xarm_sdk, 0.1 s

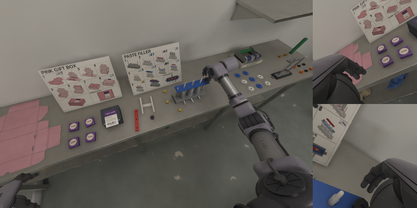R 530 -671 149, 0 0 -100, 88 -48 0, 51, tips 15 13 124, 23 79 125, 5 79 125, -11 40 66, -27 38 59. L 443 359 216, 0 0 -100, -100 0 0, 96, tips 15 12 123, 26 -105 124, 5 -106 125, -16 -106 122, -40 -102 103. Base. Head -34 58. Camera 217 -39 775, 44 -30 -85, -56 -83 0
right.set_servo_cartesian([529.7, -671.3, 148.7, 179.8, 0.1, 61.5])
right.set_gripper_position(449)
right.move_thumb(14.7, 13.2, 124.4)
right.move_index(23.4, 79.0, 125.1)
right.move_middle(5.0, 78.7, 124.8)
right.move_ring(-11.3, 40.0, 65.7)
right.move_little(-27.1, 37.6, 59.0)
left.set_servo_cartesian([442.6, 358.7, 215.9, -180.0, 0.0, -90.0])
left.set_gripper_position(850)
left.move_thumb(15.0, 12.0, 123.1)
left.move_index(25.9, -105.4, 124.4)
left.move_middle(5.0, -106.2, 125.3)
left.move_ring(-16.1, -106.3, 121.7)
left.move_little(-39.7, -102.0, 103.2)
base.move(0.0, 0.0, 0.0)
head.move(-33.9, 57.9)

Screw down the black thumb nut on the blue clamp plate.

right.set_servo_cartesian([548.3, -666.9, 148.7, 180.0, 0.1, 61.5])
right.set_gripper_position(484)
right.move_thumb(15.0, 11.9, 124.3)
right.move_index(24.1, 82.0, 125.1)
right.move_middle(5.0, 81.5, 124.7)
right.move_ring(-11.5, 39.8, 65.1)
right.move_little(-27.1, 37.7, 59.1)
left.set_servo_cartesian([443.0, 358.6, 216.0, -180.0, 0.0, -90.0])
base.move(0.1, -0.1, 0.0)
